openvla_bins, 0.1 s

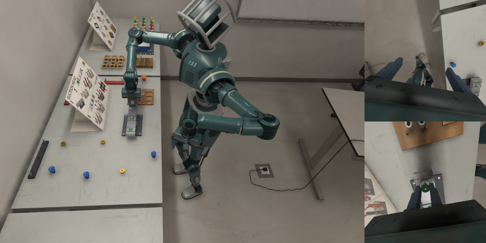R -314 -106 1494, -8 70 71, 99 0 11, 21. L 15 135 1094, -8 69 72, -93 -30 19, 110. Base. Camera 1970, 7 -69 -72

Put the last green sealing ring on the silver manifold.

128 129 129 128 128 128 43 128 128 128 128 128 128 255 128 128 128
